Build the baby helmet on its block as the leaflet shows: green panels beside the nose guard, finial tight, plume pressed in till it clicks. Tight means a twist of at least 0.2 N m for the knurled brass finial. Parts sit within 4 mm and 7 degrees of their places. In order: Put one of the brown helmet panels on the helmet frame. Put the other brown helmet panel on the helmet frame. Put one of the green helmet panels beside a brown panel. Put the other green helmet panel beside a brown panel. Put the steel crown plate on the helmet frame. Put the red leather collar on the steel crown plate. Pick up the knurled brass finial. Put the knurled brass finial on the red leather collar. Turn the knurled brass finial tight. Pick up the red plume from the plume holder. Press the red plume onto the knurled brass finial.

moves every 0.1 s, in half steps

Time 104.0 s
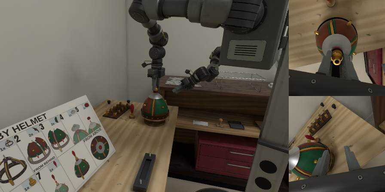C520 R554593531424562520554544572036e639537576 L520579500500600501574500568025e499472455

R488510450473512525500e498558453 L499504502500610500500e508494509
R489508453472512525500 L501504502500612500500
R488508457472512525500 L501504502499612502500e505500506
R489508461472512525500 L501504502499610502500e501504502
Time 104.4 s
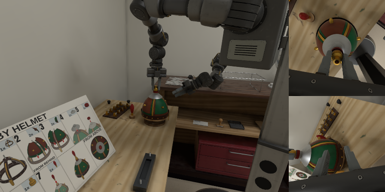C520 R552594523417553516551563559036e639548567 L520579500500600501600500507025e501470456

R490508465472512525500 L501504502500610500500e501508502
R489506467472512523500 L501504502500610500500e501504502
R490508472475510522500 L501504502500610500500
R488508478477510522500 L502504501500610500500e501504502
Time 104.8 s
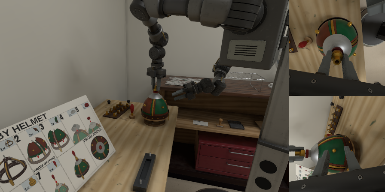C520 R549596514409540513542582538036e640556559 L519579500500600501570500428025e501470456

R488506486478510518500 L502504501499610502500e501506502
R490504486480508517500 L502504501499612502500e498510499
R490502491483506516500 L502504501500610500500
R492504493486506512500 L502504501498602499500
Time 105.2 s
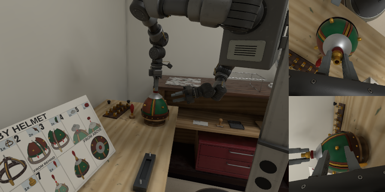C520 R547597512406531514534591525036e641560554 L519579500500600500509501400025e501470456

R489506495489504509500 L502504501498566499500
R489506497492504506500 L502504501500528500500
R490504499
hold
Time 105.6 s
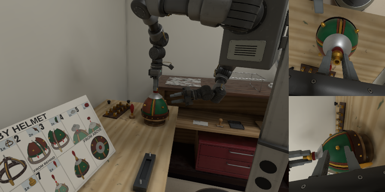C520 R545598511405526515528594517036e640562551 L519579500500600500471500404025e502469457

hold
hold
L502502501500500500511
R498500499 L502500501500492500500
R489502503 L502500501500456500500
